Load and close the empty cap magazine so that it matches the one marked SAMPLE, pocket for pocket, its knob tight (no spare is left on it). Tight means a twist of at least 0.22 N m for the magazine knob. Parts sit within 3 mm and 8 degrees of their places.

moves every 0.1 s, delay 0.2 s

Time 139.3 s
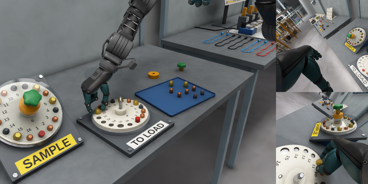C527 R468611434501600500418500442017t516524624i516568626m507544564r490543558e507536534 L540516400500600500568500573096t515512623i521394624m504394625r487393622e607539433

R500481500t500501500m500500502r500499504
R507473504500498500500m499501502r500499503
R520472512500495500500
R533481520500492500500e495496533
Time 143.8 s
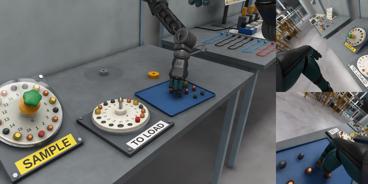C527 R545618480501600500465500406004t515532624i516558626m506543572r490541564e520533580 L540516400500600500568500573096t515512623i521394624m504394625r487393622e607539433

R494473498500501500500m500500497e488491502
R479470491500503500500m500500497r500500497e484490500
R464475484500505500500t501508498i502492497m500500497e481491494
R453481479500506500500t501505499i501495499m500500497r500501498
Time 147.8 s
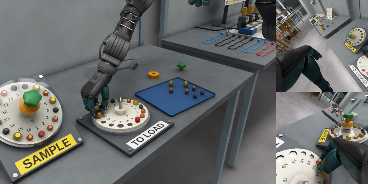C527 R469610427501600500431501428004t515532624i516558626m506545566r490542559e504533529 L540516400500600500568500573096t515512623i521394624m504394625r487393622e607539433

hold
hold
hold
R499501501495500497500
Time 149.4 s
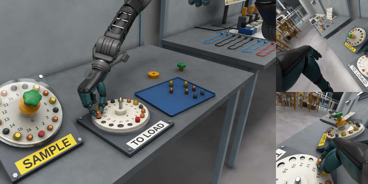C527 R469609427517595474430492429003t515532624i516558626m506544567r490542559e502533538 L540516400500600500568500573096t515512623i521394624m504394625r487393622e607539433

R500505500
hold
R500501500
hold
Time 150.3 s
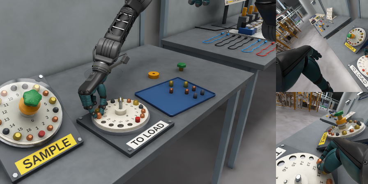C527 R469611427517595474430492429003t515532624i516558626m506544567r490542559e503533538 L540516400500600500568500573096t515512623i521394624m504394625r487393622e607539433

Rt500496500i500504499
Rt500493500i499510499m500500502r500499502
Rt500492501i499508500r500499504
Rt500493500m500501504r500499505
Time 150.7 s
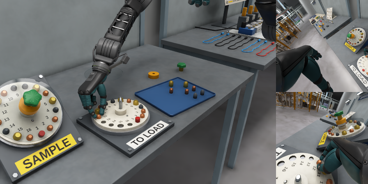C527 R469611427517595474430492429008t515529624i516561625m506544567r490542559e503533538 L540516400500600500568500573096t515512623i521394624m504394625r487393622e607539433

Rt500494500r500500504
R502495502t499495500m500500502r500500503
R504484504m500500502
R509479513501500500500t499503501e495495522
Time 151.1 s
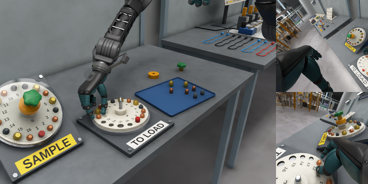C527 R469610427517595474430493429019t516522624i515568626m507544571r490540564e503533538 L540516400500600500568500573096t515512623i521394624m504394625r487393622e607539433

R518484526503500501500t500506501m500500502e499497534
R528492537504500502500t500506500e505499542
R532497541504500502500m500500502e508499543
R532498542504500502500e509497542
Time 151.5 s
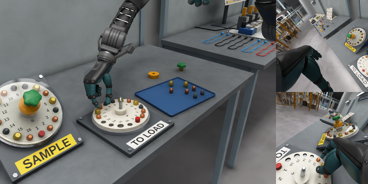C527 R474604435515596476430494429016t515524625i515568626m507544573r490540566e502532547 L539516400500600500568500573096t515512623i521394624m504394625r487393622e607539433

R531499542504500503500e510495540
R533500542504500503500e510493537
R534500540504500502500
R536500537505500502500
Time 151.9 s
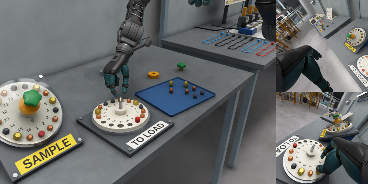C527 R488603453511598482430495429014t515527624i515568626m507544574r490540566e506531565 L540516400500600500568500573096t515512623i521394624m504394625r487393622e607539433

R539499534505500502500
R543499531504500502500
R545500529504500503500
R546500526504500503500e517500517
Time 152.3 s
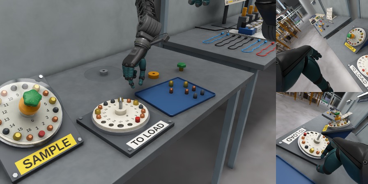C527 R503602468508599488430497429014t515527624i515568626m507544574r490540566e511529578 L540516400500600500568500573096t515512623i521394624m504394625r487393622e607539433

R547500525505500502500
R545500525505500502500
R545501525504500502500
R539507521504500502500
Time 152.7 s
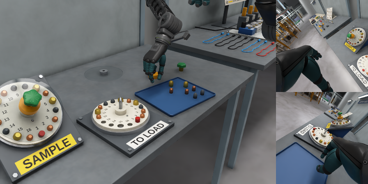C527 R522602480504600494430499429014t515527624i515568626m507544574r490540566e519528586 L540516400500600500568500573096t515512623i521394624m504394625r487393622e607539433

R529516516503500502500
R517521509502500502500
R508521504
R501516500501500500500e502504495
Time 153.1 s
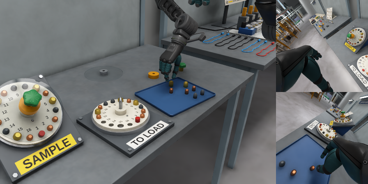C527 R537606488501600499430500429014t515527624i515568626m507544574r490540566e528530591 L540516400500600500568500573096t515512623i521394624m504394625r487393622e607539433

R499508499e498502496
hold
hold
hold
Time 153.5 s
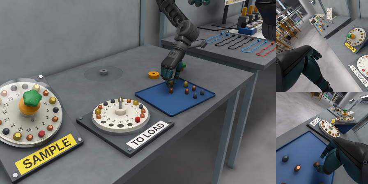C527 R538612489500600500430500429014t515527624i515568626m507544574r490540566e531531589 L539516400500600500568500573096t515512623i521394624m504394625r487393622e607539433

R499508501
R499516501
R500517501
R500513500
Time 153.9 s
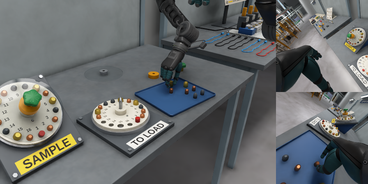C527 R538614489500600500430500429014t515527624i515568626m507544574r490540566e531532589 L540516400500600500568500573096t515512623i521394624m504394625r487393622e607539433

R500507500
hold
hold
Rt500505500i500494500
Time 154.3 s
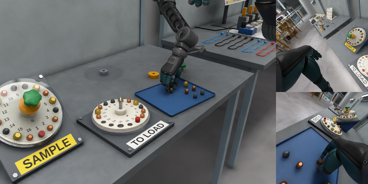C527 R538618489501600500430500429014t515527624i515568626m507544574r490540566e532533588 L540516400500600500568500573096t515512623i521394624m504394625r487393622e607539433

hold
Ri500494500
Rt500504500i501494500
Rt500504500i501494500
Rt500504500i500497500
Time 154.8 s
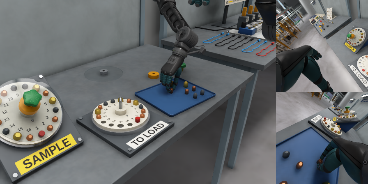C527 R538618489501600500430500429006t515531624i515562626m507544575r490540566e532533588 L540516400500600500568500573096t515512623i521394624m504394625r487393622e607539433

Rt501504499i501495498m500500499
Rt501508497i502491496m500500497r500500498
R500498500t501511496i502487495r500500497
R499487499i502488496m500500497
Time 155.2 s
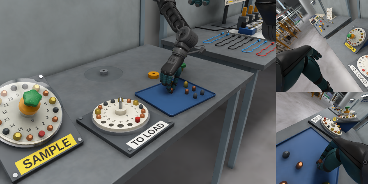C527 R538618489500600500430500429004t515532625i516559626m507544574r490540566e532533588 L540516400500600500568500573096t515512623i521394624m504394625r487393622e607539433

R496475496t501512497m500500497r500500497
R487470486m500500497r500500497
R476472474m500500497e483503486
R468478464m500500497r500501497e481508477
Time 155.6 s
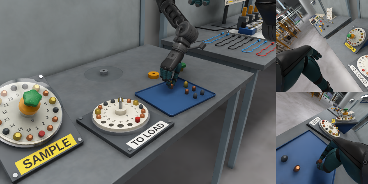C527 R537611488501600500430500429003t515533624i516558625m507544570r490541562e531532589 L540516400500600500568500573096t515512623i521394624m504394625r487393622e607539433

R464483461
R464485461t501511496m500500497r500501497
R464485461
R464485460m500500497r500501498
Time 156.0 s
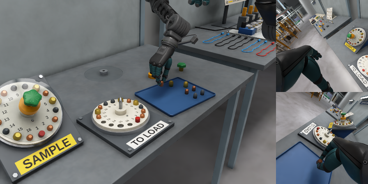C527 R523603473501600500430500429003t515533624i516559625m507544567r490541558e524535581 L540516400500600500568500573096t515512623i521394624m504394625r487393622e607539433

R464485460e484506465
R464485460e483504464
R464485461e484503463
R464486461
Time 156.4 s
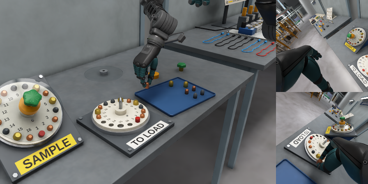C527 R508597456501600500430500428003t515533624i516559625m507544564r490543556e518538567 L540516400500600500568500573096t515512623i521394624m504394625r487393622e607539433

R464486461
R464485461
R464485461
R463488460
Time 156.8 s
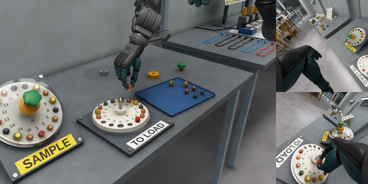C527 R493591440501600500430501428003t515533624i516559625m507544563r490543556e512539551 L540516400500600500568500573096t515512623i521394624m504394625r487393622e607539433

R465496462
R473514470
R482533481e502497475
R492542492
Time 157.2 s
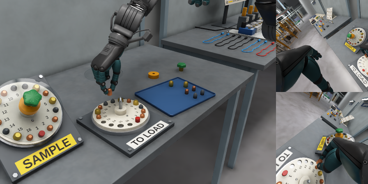C527 R478588424501600500430501428003t515533624i516559625m507544563r490543556e508537534 L539516400500600500568500573096t515512623i521394624m504394625r487393622e607539433

R497540498
R501533501
R501524501t502511497m500501499r500501500
R500513501
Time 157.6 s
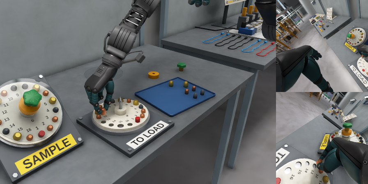C527 R474604420501600500430501428003t515533624i516559625m507544563r490543556e510537526 L540516400500600500568500573096t515512623i521394624m504394625r487393622e607539433

hold
hold
R500500500
hold
R499501500
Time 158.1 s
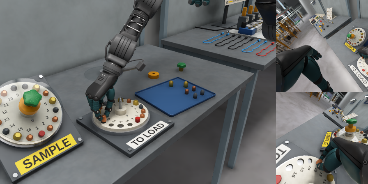C527 R474608420501600500430500428004t516533624i516558625m507545562r490543556e512538524 L540516400500600500568500573096t515512623i521394624m504394625r487393622e607539433

R498503500
R499504500
R500504500
R500504500
R500503500
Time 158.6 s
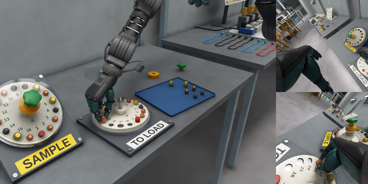C527 R474610420501600500430500428004t516533624i516558625m507545562r490543556e512538524 L540516400500600500568500573096t515512623i521394624m504394625r487393622e607539433

R500502500
hold
hold
hold
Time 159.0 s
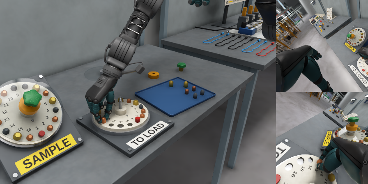C527 R474611420501600500430500428004t516533624i516558625m507545562r490543556e512538524 L540516400500600500568500573096t515512623i521394624m504394625r487393622e607539433

Rt501506498i500495498
Rt499500500i500499500
Rt500498500i500502500
Rt500496500i500504500
Rt500494500i499508500m500500502r500499502
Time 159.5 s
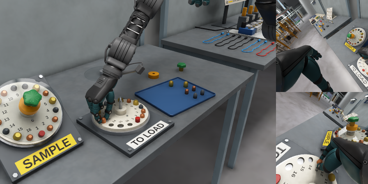C527 R474611420501600500430500428005t515532624i516560626m507545562r490543556e512538523 L540516400500600500568500573096t515512623i521394624m504394625r487393622e607539433

Ri499507500m500497504r500499505
Rt500498500m500499505r500499505
Ri500501500m499499508r500499505
R500492500m499500503r500499504
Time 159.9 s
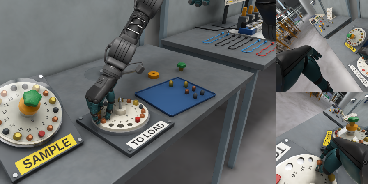C527 R474611420501600500430500428014t515526624i515567626m507543565r490542559e512538524 L540516400500600500568500573096t515512623i521394624m504394625r487393622e607539433

R500478500500499500500m500500502r500498504
R501463500500498500500m500500502
R503453502500496500500r500499502
R513456508500495500500m500500502e487495520
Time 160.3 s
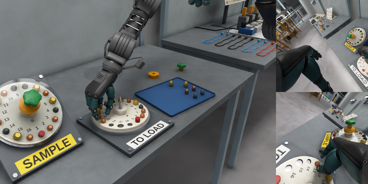C527 R474605420501600499431500428014t515527624i515568626m506543570r490540565e511538525 L540516400500600500568500573096t515512623i521394624m504394625r487393622e607539433

R527469519501495500500m500500502e492499529
R540487527501495500500
R547502530500494499500m500501502
R548510531500494499500
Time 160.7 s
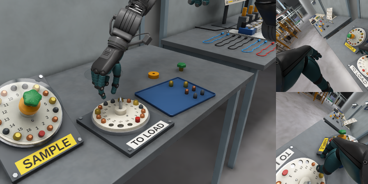C527 R482589426500600500436500423014t515527624i515568626m506543573r490540566e507536534 L539516400500600500568500573096t515512623i521394624m504394625r487393622e607539433

R548512531501494500500
R547512531501495500500
R547512531500495499500e511501531
R547512532500494499500e511499531
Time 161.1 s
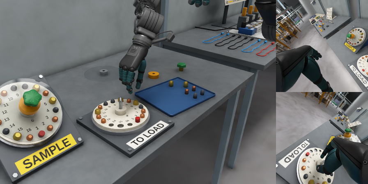C527 R502592439500600500442500418014t515527624i515568626m506544574r490540566e511539549 L540516400500600500568500573096t515512623i521394624m504394625r487393622e607539433

R547512531500494500500e512500529
R548512531500494500500e514500527
R548512531500495500500e515499526
R547511531500495500500
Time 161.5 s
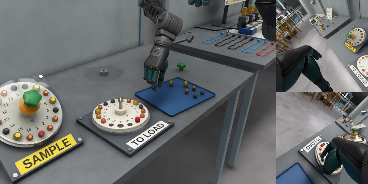C527 R522597452500600500449500414014t515527624i515568626m506544574r490540566e517540562 L540516400500600500568500573096t515512623i521394624m504394625r487393622e607539433

R547512531500494500500
R547512531501494500500
R546512531501495500500
R543511528500495499500
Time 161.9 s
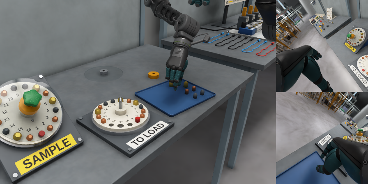C527 R542602465500600500456500410014t515527624i515568626m506544574r490540566e523539572 L540516400500600500568500573096t515512623i521394624m504394625r487393622e607539433

R537512524500495499500e512497514
R527514518e509499508
R515518510500498500500
R507515505
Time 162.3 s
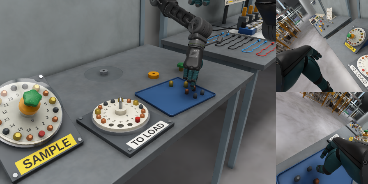C527 R558607476500600500463500407014t515527624i515568626m506544574r490540566e530538580 L540516400500600500568500573096t515512623i521394624m504394625r487393622e607539433

R502508502
hold
hold
hold
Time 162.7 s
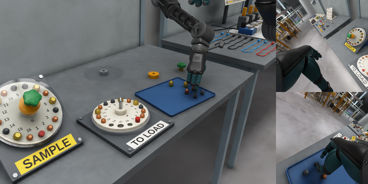C527 R561612478500600500464500407014t515527624i515568626m506544574r490540566e533538581 L540516400500600500568500573096t515512623i521394624m504394625r487393622e607539433

R498508499
R498515499
R499516499
R499512500
R500507500
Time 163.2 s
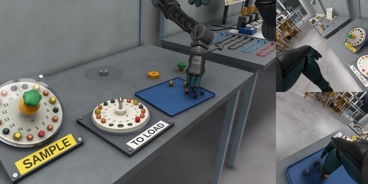C527 R561615478500600500464500407014t515527624i515568626m506544574r490540566e533539580 L540516400500600500568500573096t515512623i521394624m504394625r487393622e607539433

hold
hold
R500500500
Rt500504500i500494500
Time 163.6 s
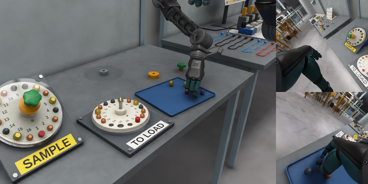C527 R561618478501600500464500407014t515527624i515568626m506544574r490540566e534539580 L540516400500600500568500573096t515512623i521394624m504394625r487393622e607539433

hold
Rt500504500i500494500
Rt500503500i501494500
Rt500503500i501494500
Rt499504500i500495500
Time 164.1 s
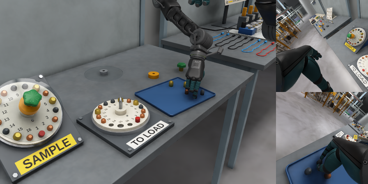C527 R561618478501600500464500407008t515530624i516562626m506544574r490540566e534539580 L540516400500600500568500573096t515512623i521394624m504394625r487393622e607539433

Rt500503499i500496498
Rt501507498i501492497m500500498r500501498
Rt501511496i502488495m500500497r500500497
Ri502489496m500500497r500500497
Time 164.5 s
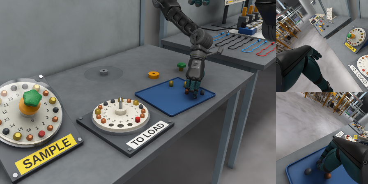C527 R561618478501600500464500407005t515531625i516559626m506544574r490540566e534539580 L540516400500600500568500573096t515512623i521394624m504394625r487393622e607539433

R500498500t501512497i502488496m500500497r500500497
R500486500m500500497r500500497
R498472498500501500500m500500497r500500497
R488465491500503500500
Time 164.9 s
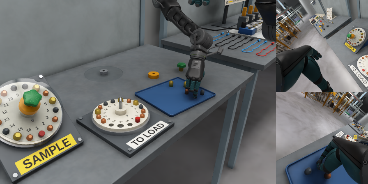C527 R561618478501600500464500407004t515532624i516558625m506544571r490540563e534539580 L540516400500600500568500573096t515512623i521394624m504394625r487393622e607539433

R476467482500505500500m500500497r500501497e487500492
R464478472500506500500e484504482
R458489466500506500500e486506476
R455496464500506500500m500500497r500501498e487507473
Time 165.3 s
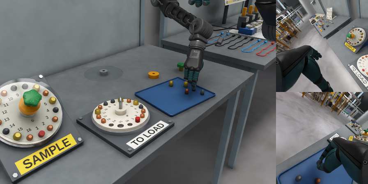C527 R556605474501600500460500408004t515532624i516558626m507544568r490541559e531538580 L540516400500600500568500573096t515512623i521394624m504394625r487393622e607539433

R454498465500506500500e487507472
R454498465500506500500e488507471
R454498464500506501500m500501498r500501499e489505470
R454498464500506501500e489504468
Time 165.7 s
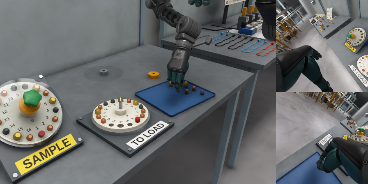C527 R538603460501600500452500412004t515532624i516558626m507545564r490542556e525541569 L540516400500600500568500573096t515512623i521394624m504394625r487393622e607539433

R454498465500506500500e489502468
R454498465499506500500e489501467
R454498465499506500500
R455498465500506500500
